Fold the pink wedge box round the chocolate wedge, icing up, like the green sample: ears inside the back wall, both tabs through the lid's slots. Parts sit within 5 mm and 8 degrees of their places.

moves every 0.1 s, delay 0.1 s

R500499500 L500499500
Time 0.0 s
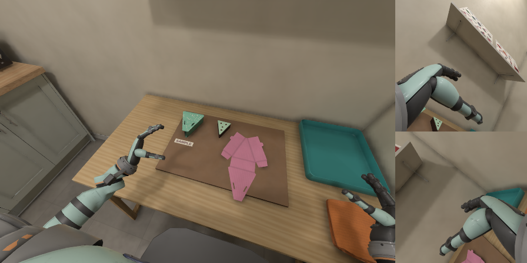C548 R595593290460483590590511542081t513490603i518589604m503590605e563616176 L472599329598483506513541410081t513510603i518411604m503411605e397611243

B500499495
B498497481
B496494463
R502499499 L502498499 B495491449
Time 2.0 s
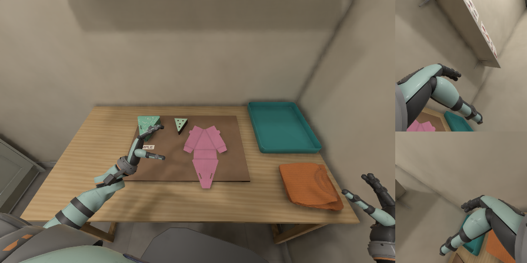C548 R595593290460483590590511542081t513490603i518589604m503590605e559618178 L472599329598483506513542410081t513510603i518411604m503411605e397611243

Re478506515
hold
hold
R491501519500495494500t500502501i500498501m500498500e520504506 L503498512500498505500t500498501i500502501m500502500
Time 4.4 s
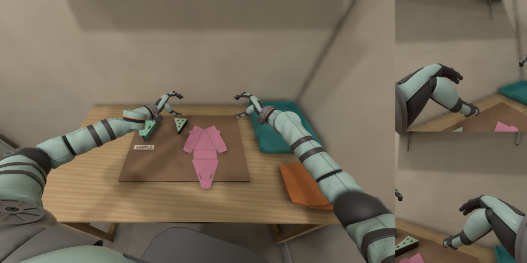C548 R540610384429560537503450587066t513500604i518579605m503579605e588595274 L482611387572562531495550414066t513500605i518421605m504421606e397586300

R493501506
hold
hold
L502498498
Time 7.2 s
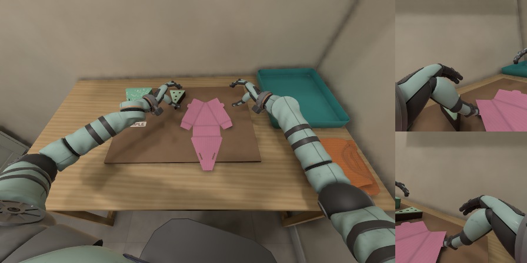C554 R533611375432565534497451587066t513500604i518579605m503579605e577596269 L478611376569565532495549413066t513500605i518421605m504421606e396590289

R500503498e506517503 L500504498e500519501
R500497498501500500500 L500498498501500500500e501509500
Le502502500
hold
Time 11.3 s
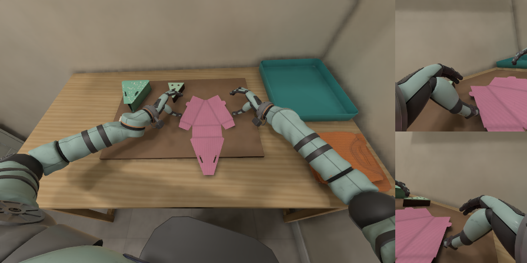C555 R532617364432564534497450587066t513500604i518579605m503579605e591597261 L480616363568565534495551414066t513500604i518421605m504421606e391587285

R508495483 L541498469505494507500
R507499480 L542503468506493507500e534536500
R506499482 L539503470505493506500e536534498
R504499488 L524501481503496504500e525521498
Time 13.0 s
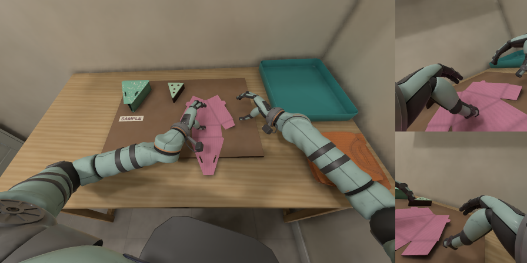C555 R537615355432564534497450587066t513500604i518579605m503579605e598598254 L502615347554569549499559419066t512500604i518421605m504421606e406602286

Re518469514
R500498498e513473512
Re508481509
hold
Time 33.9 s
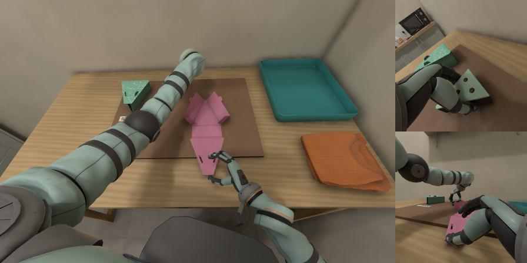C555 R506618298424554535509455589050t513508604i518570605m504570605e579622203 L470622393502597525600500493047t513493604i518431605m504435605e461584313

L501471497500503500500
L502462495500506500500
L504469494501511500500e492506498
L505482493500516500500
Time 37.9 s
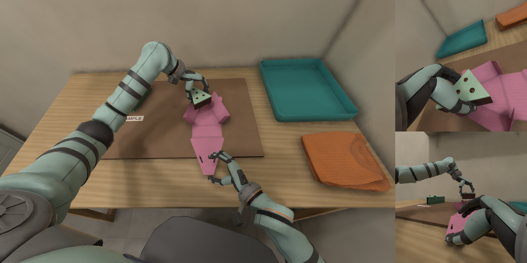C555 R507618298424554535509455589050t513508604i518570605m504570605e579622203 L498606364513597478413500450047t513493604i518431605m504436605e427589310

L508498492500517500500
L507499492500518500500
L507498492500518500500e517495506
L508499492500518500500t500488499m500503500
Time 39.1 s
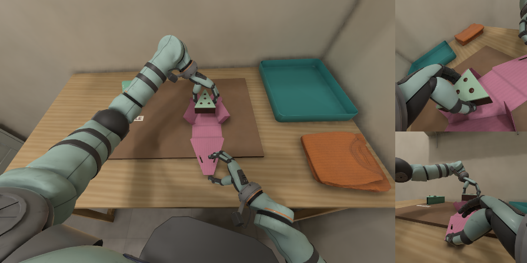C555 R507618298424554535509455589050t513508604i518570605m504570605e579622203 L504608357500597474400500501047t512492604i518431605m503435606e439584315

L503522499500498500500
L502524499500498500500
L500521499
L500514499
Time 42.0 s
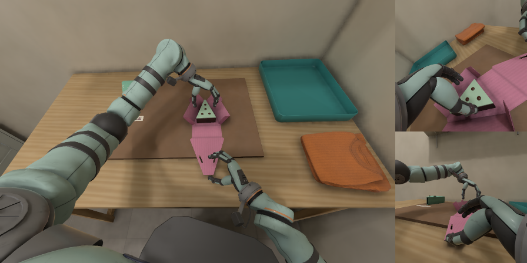C555 R507618298423554535509455589050t513508604i518570605m504570605e579622203 L503610357502597475400502499059t513497605i517425605m503425606e436585314

L465493490508506485500e471521480
L465498490509506486500e475522478
L465500490509506486500e476520476
L465501490509506485500
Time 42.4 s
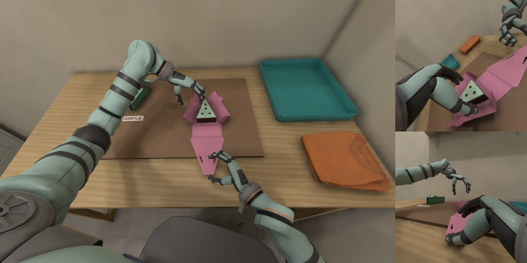C555 R507618298424554535509455589050t513508604i518570605m504570605e579622203 L489603354521597488403522509059t513497605i517425605m503425606e424592306

L465502490509506485500
L468502491508505487500
L481501494505503492500
L494500497
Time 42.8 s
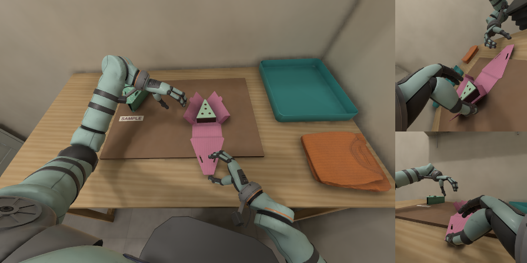C555 R507618298424554535509455589050t513508604i518570605m504570605e579622203 L477603351539592498410539520059t513497605i517425605m503425606e414599296

hold
hold
hold
R499505500 L499499498501501498500t500503500i500496500m500497500
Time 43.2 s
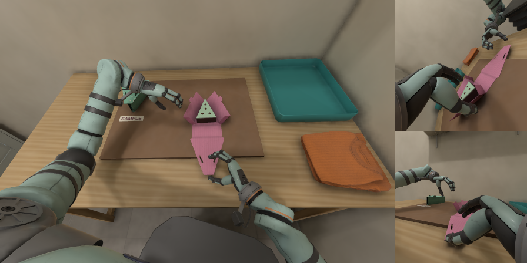C555 R507618298424554535509455589050t513508604i518570605m504570605e579622203 L473604350544590500412543523059t513497605i517425605m503425606e413600294

R498512501 L497500497503502496500
R498514501 L497501496503502496500
R498513501 L497502496503502496500
R498509503 L497501496503502496500
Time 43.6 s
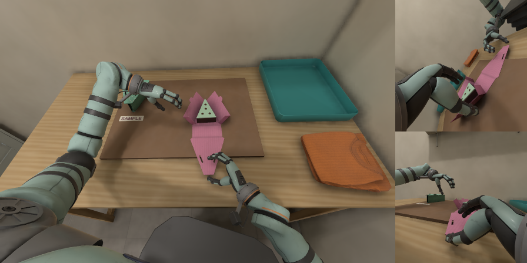C555 R506623299423554535509455589050t513508604i518570605m504570605e579622203 L473604349548588501415546526065t513499605i517422605m503422606e413601293

R499504504 L497501496503501495500
R500501504 L498501496503501495500
R500500504 L498501496503502496500
R500500504t497500500 L497501497503502496500
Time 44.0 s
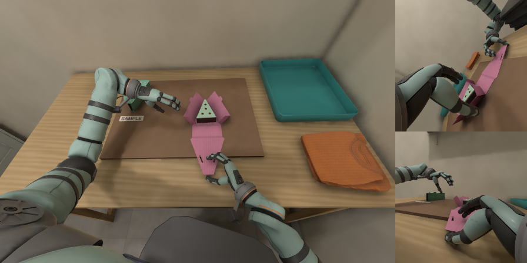C555 R505625301423554535509455589050t515508604i518570605m504570605e578622205 L472605348554584504419551530065t513500605i517422605m503422606e414604290

R500499504 L497501497503502496500
R500495503t496500500 L497501496503502495500
R500491501t495499500 L498501496503502495500
R501488500t498500500 L498501496503502496500
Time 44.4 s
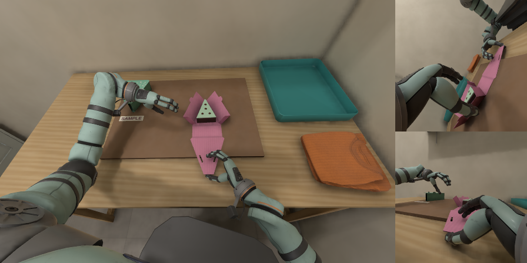C555 R505625303423554535509455589050t513508604i518570605m504570605e578622207 L470606347560580506424555534065t513500605i517422605m503422606e414605288

R501487500t501500500 L498501496503502496500
R500488500 L498501496503502495500
R500486501 L497501497503501495500
R500476504500499500500 L497502497503501496500
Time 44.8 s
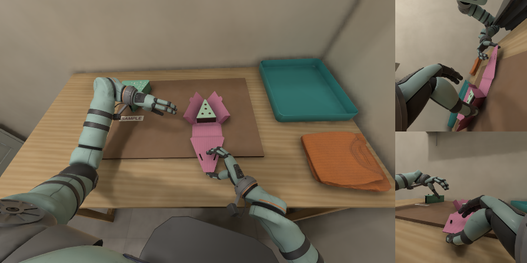C555 R505620303424554535509455589050t512508604i518570605m504570605e578622208 L469607346566575508429558539065t513500605i517422605m503422606e414607286

R500465508499498498500 L498502496504502496500
R500462513499497497500 L499501496504502496500
R499462516500496496500 L499501497503502496500
R499463519499495495500 L499502497503502496500
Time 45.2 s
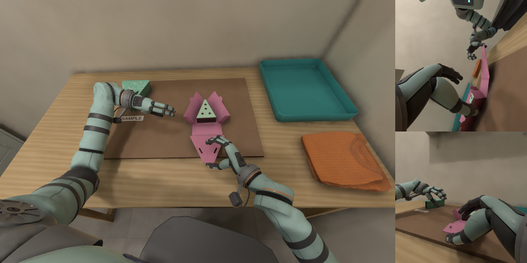C555 R505608307424556533506455589050t513508604i518570605m504570605e579622218 L468608345571570510434561544065t513500605i517422605m503422606e415608284

R499465522499495495500 L499502497503502495500
R499468525500494495500 L500502497503502495500
R499470527500494495500 L502503496503502496500
R499472529500495495500t500501500 L505503497503502496500
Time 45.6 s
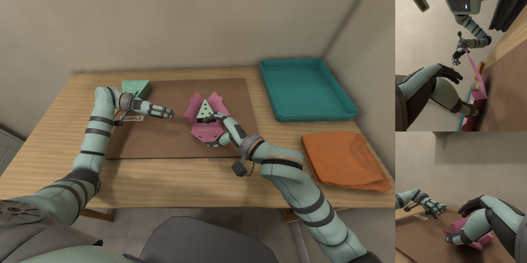C555 R504593317426562526495457590050t513508604i518570605m504570605e583615240 L468610344576564511440563549065t513500605i517422605m503422606e416609283

R499474530500495495500 L507504498503501496500
R499477532500494495500 L510504499502501497500e514505501
R500481535501495495500 L513504500501501498500
R500484537501495494500 L515504501
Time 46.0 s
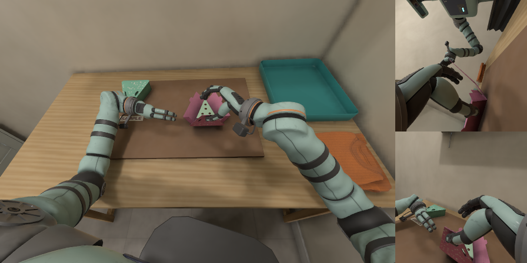C555 R504583330430568519483458589050t513508604i518570605m504570605e586601260 L471612343580559511444565552065t513500605i517422605m503422606e420611282

R499487537501495494500 L515504501
R499490537501495495500 L515504501
R499493535501495496500 L514503501
R500496521501497497500 L508501500
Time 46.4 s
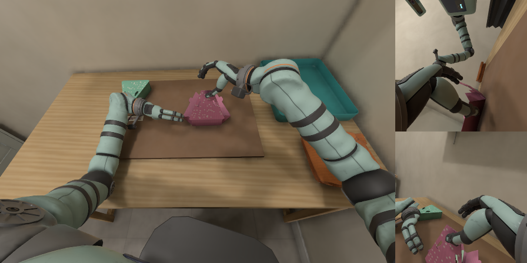C555 R503578345434574514473459587050t513508604i518570605m504570605e585586273 L476614344580559511445565553065t513500605i517422605m503422606e425613283

R501498506 L503499499501500500500
hold
hold
hold
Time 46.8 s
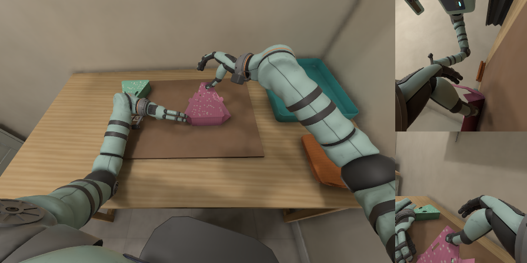C555 R503577353436576512469460586050t513508604i518570605m504570605e584582276 L479615345580558512445565553065t513500605i517422605m503422606e426613283

hold
hold
R501499498 L501499499
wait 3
L506499499
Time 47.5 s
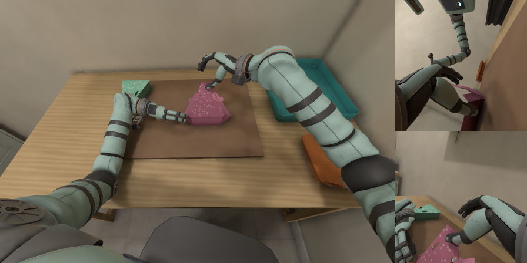C555 R503577353436576512469460586050t513508604i518570605m504570605e584582276 L479616345580558512445565553065t513500605i517422605m503422606e427613283

L512499500
L514499500
R504499498 L514498501
R520502494499500501500 L513498504
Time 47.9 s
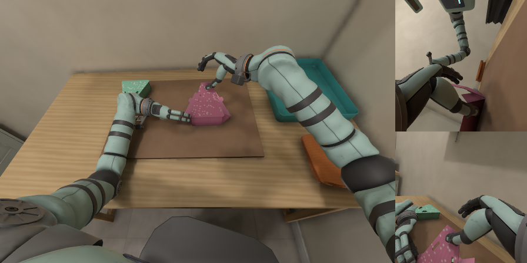C555 R503577353436576512469460586050t513508604i518570605m504570605e584582276 L483616345580558511445565553065t513500605i517422605m503422606e429613284

R538507491497500501500 L511499505500501500500
R543517496493500502500 L508498503
R539527504489501503500 Lm500499500
R534533509487501504500 Lm500499499
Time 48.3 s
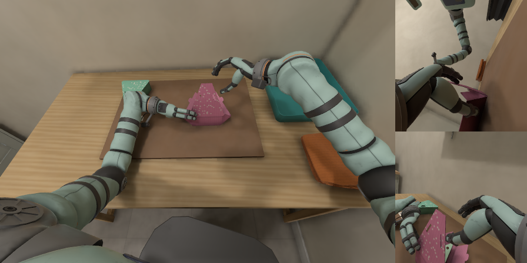C555 R516582351435575508470464588050t513508604i518570605m504570605e592584271 L488616347580558511446565554065t513500605i517422605m503422606e432612286

R530537511486501504500 L499499499
R523540510485501504500
R517542508484501504500
R512543507484501504500
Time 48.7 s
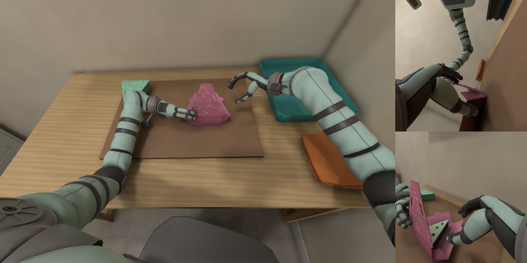C555 R529598355430571494473482594050t513508604i518570605m504570605e593586269 L488616347580559511446565554066t513500605i517422605m503421605e432612286

R508540505485501503500
R503524502491501502500
Lm500501501
hold
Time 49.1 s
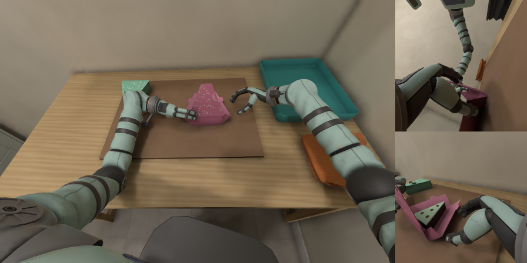C555 R533614357426564480474500597050t513508604i518570605m504570605e587588271 L488616347580559511446565554066t513500605i517422605m504420605e432612286

hold
hold
Lm500501500
hold
R500497499
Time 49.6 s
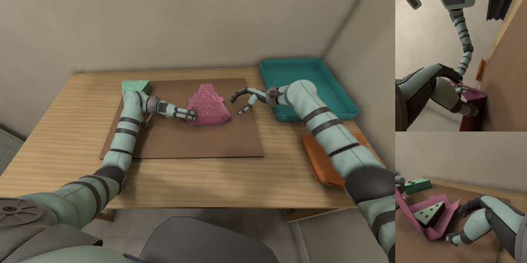C555 R533614357426564481475500597050t513508604i518570605m504570605e587588271 L488616347580558511446565554066t513500605i517422605m504421606e432612286

hold
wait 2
Rt504502501i500503500m500501500
Rt525515499i501513499m500509501 Lm499502499
Rt543535488i502530492m500529499
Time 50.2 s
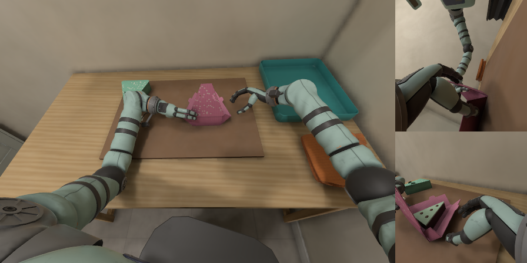C555 R533614357426564481475500597049t513508604i518570605m504570605e587587272 L488616347580558511446565554066t513500605i517422605m504421606e432612286

Rt542553473i504539484m500545490
Rt517561462i504535479m500545481
Rt491550467m500529482
Rt484530480i501509490
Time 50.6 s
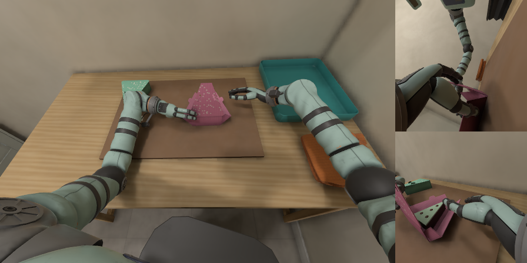C555 R533614357426564481475500597046t561548589i520606595m503607602e587587272 L488616347580559511446565554065t513500605i517422605m503422605e432612286

Rt489511493i499501499m500504497 Lm501500501
Rt497496503i495484512m500483512
Rt496483510i492457522m500442517
Rt488471511i494435517m501416490
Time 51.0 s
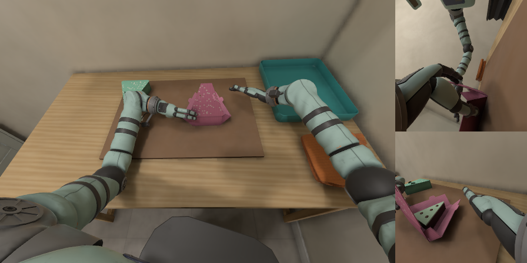C555 R533614357426564481475500597020t549586564i520613590m503624591e587587272 L488616347580559511446565554065t513500605i517422605m504422605e432612286

Rt477463503i497442505m502431465 Lm499500500
Rt475466495m502466462
Rt481477495i501484497
Rt491489497i501495499
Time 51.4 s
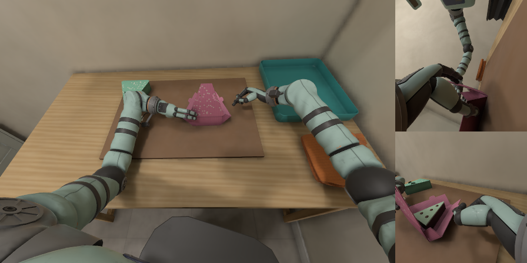C555 R533614357426564481475500597000t529550572i514546606m505538572e587587272 L488616347580558511446565554066t513500605i517422605m503422606e432612286

Rm500500495
R499503499t499499499
R497510498t499499499 Lm500500499
R493515497t499499499
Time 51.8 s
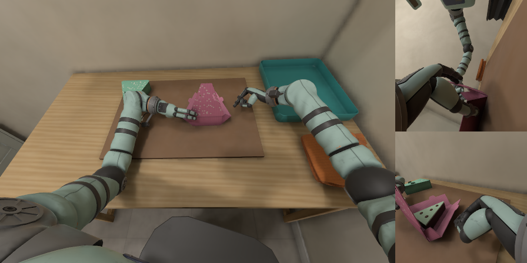C555 R533615358426564481475500597000t519538568i514541605m505537563e586588272 L488616347580558511446565554066t513500605i517422605m503422606e432612286

R491515496t499499500
R488511494t499499500 Lm501499500
R484506493500499500500
R485499493 L501496499500499499500
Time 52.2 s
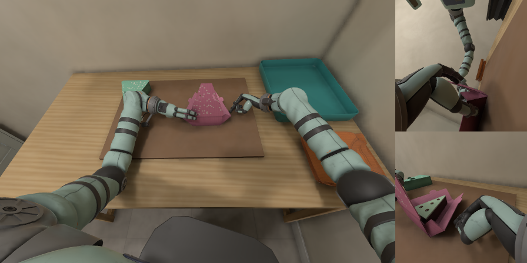C555 R529621356426564481475500597000t518537568i515541605m505537562e583591271 L488616347580559511446565554066t513500605i517422605m503421605e432612286

R490493495 L504492499499498498500
R493491496 L507490499498498497500
R493491495 L508490500496498495500m499500501
R493492495 L508491501494500494500m499501501
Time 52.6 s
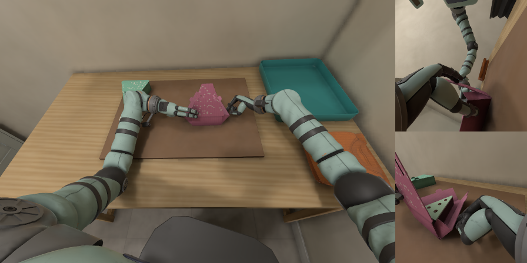C555 R523620354426564480474500597000t518537568i515541605m505537562e583592270 L489614347582557511446567551066t513500605i517422605m504421605e433613286

R493493496i500499500 L508493501493503495500
R493494497 L507494502492504496500m499501500
R494495497 L506494504489502498500
R496497497 L506495505487498500500
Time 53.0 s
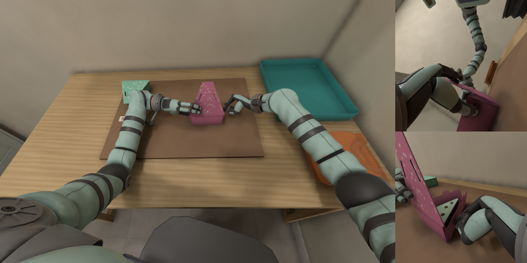C555 R520618353426564480474500597000t518537568i515540605m505537562e583592270 L493611348586551503453576545066t513500605i517422605m503421606e435612288

R498498497 L505496505487494502500
L503497504487491503500
L503497504487490504500e505505493
L503498504487491505500
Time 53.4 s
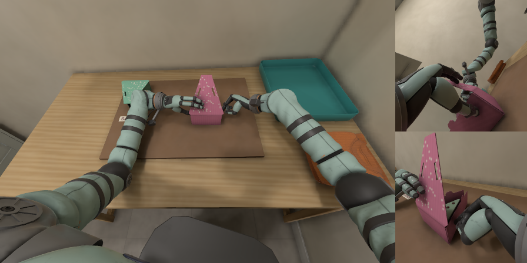C555 R519618353426564480474500597000t518537568i514541605m505537562e583592270 L494610350585553499449582525066t513501605i517422605m503422606e436612288

L503499504486492505500t500499500
L503499505486493505500
L502499505485494505500t500498500m500500499
L502499505485495504500
